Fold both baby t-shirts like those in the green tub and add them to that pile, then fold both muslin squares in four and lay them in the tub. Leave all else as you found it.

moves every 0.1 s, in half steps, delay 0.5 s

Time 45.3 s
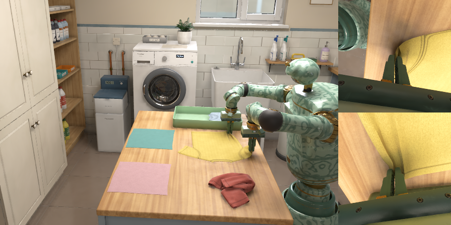C521 R593694669505600499400505502004e622647733 L609690607504600500400504502004e605619537

R488490501499500490500 L454474501500500492500
R488490501500500492500 L454480503500500492500
R490490499502500492500 L452486503500500492500
R488494499501500490500 L450490501500500492500
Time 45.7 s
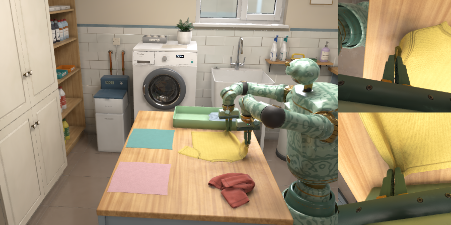C521 R591690669513599500401513501004e620644731 L601680607513599499401513502004e606616537

R488498499499500490500 L450496501500500492500
R488498501500500492500 L450500501501500490500
R488498501500500492500 L450504503502500492500
R488500501499500490500 L450510503500500492500
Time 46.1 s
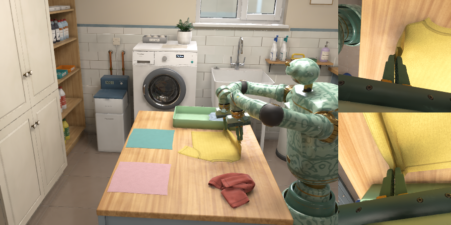C521 R588689669519598500402519501004e618641728 L591677608519598499402519502004e605615541

R488504501499500490500 L452516503500500492500
R488506499502500492500 L454522503500500492500
R490508499502500492500 L456526501500500492500
R492510500499500490500 L462532500500500492500
